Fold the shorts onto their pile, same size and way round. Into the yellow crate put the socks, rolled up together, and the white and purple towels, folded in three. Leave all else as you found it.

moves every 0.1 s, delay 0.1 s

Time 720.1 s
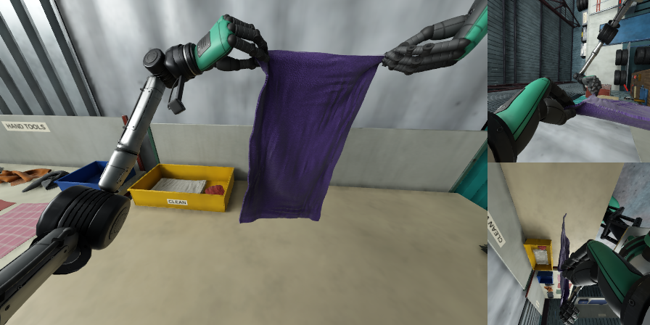C528 R579490347422525557508595469000t514541624i523550626m503550626r487547622l472549610e607496255 L512490352592517537461562569000t514464625i519447626m504450626r487453622l472451610e435553301 E506524

hold
hold
hold
hold
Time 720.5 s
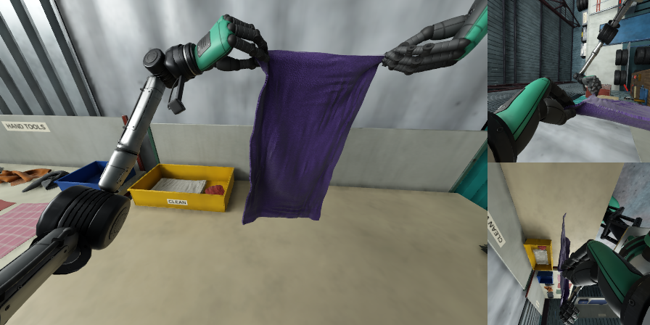C528 R579490347422525557508595469000t514541624i523550626m503550626r487547622l472549610e607496255 L512490352592517537461562569000t514464625i519447626m504450626r487453622l472451610e435553301 E506524

hold
hold
hold
hold
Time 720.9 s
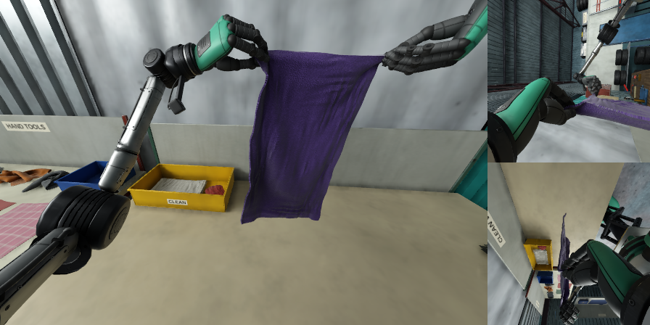C528 R579490347422525557508595469000t514541624i523550626m503550626r487547622l472549610e607496255 L512490352592517537461562569000t514464625i519447626m504450626r487453622l472451610e435553301 E506524

hold
hold
hold
R500499500 L500500500499501501500
R499498501 L500500501498503503500
